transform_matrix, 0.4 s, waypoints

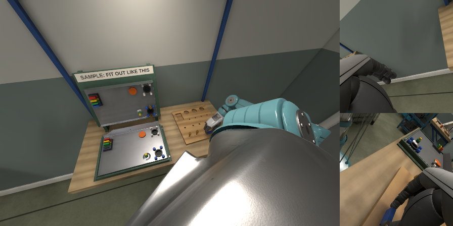R 157 -533 45, 0 0 -100, 52 86 0, 13, tips 15 26 124, 16 65 125, 6 44 72. L 362 302 255, 0 0 -100, -100 0 0, 96, tips 15 12 123, 21 -106 124, 4 -106 125. Base. Head -50 46. Camera 84 -62 634, 45 -53 -72, -76 -65 0
right matrix: -0.855 0.518 -0.004 0.157 0.518 0.855 0.000 -0.533 0.003 -0.002 -1.000 0.045; gripper: 0.013; thumb: 0.015 0.026 0.124; index: 0.016 0.065 0.125; middle: 0.006 0.044 0.072
left matrix: -0.001 -1.000 -0.003 0.362 -1.000 0.001 -0.001 0.302 0.001 0.003 -1.000 0.255; gripper: 0.096; thumb: 0.015 0.012 0.123; index: 0.021 -0.106 0.124; middle: 0.004 -0.106 0.125
base: 0.000 0.000 0.000
head: -0.869 0.804

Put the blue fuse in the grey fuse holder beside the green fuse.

right matrix: -0.855 0.518 -0.004 0.168 0.518 0.855 0.000 -0.519 0.003 -0.002 -1.000 0.095; gripper: 0.000; thumb: 0.016 0.040 0.120; index: 0.017 0.051 0.121; middle: 0.006 0.044 0.067
